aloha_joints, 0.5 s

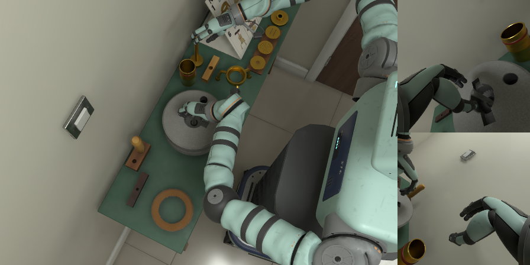R joints 20 77 -38 103 -32 11 89, 495 -310 1021, 50 28 -82, 59 58 56, 41, tips 13 12 105, 18 66 106, 4 66 105. L joints 66 2 -85 72 48 -97 128, 460 -113 898, 13 2 -99, -99 -6 -13, 44, tips 12 -12 105, 18 -70 106, 4 -68 106. Torso joints 356. Camera 309 298 2119, 9 -28 -95, -95 -31 0
[1.159, 0.027, -1.477, 1.258, 0.839, -1.685, 2.234, 0.55, 0.012, -0.012, 0.105, 0.018, -0.070, 0.106, 0.004, -0.068, 0.106, 0.351, 1.343, -0.668, 1.798, -0.552, 0.194, 1.553, 0.51, 0.013, 0.012, 0.105, 0.018, 0.066, 0.106, 0.004, 0.066, 0.105, 0.356]

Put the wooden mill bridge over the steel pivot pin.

[1.055, 0.285, -1.417, 1.553, 0.725, -1.718, 2.510, 0.64, 0.012, -0.007, 0.105, 0.018, -0.072, 0.106, 0.004, -0.071, 0.106, 0.302, 1.445, -0.806, 1.912, -0.359, -0.095, 1.757, 0.47, 0.013, 0.014, 0.104, 0.018, 0.065, 0.105, 0.004, 0.063, 0.105, 0.356]
